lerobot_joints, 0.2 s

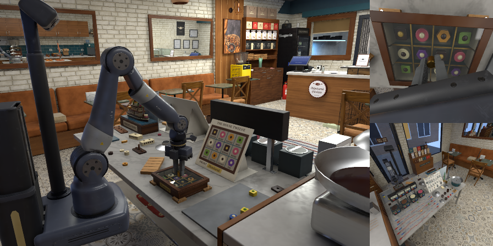R joints -5 26 107 1 46 -28, 415 35 64, 0 1 -100, 54 -84 -1, 17. Torso joints 445. Base. Camera 19 -913 561, 40 88 -26, 91 -42 -3
{"j1.pos": -5.2, "j2.pos": 26.1, "j3.pos": 107.4, "j4.pos": 0.9, "j5.pos": 46.4, "j6.pos": -27.8, "grip.pos": 15, "t1.pos": 445.0, "forward.pos": 0.0, "left.pos": 0.0, "turn_left.pos": 0.0}

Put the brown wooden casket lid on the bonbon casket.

{"j1.pos": -5.3, "j2.pos": 26.5, "j3.pos": 107.8, "j4.pos": 0.5, "j5.pos": 45.4, "j6.pos": -27.4, "grip.pos": 0, "t1.pos": 444.9, "forward.pos": 0.1, "left.pos": -0.2, "turn_left.pos": 0.0}
